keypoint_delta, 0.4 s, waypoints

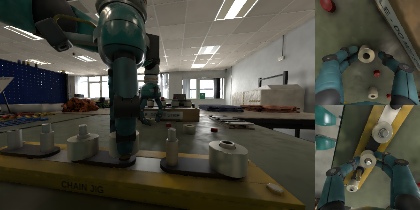R -44 47 144, -1 100 1, -33 -1 94, 30, tips 0 -24 145, 12 22 146, -12 23 146. L -27 81 459, -1 100 1, 81 0 59, 48, tips 0 34 146, 12 -30 147, -12 -31 146. Base. Camera 101, 0 5 100, 100 0 0

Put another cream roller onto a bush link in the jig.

R500510500495500515505500487t500512496i500490497m500491497 L500500500497500497504500503t500497500i500499501m500500501 B500500500
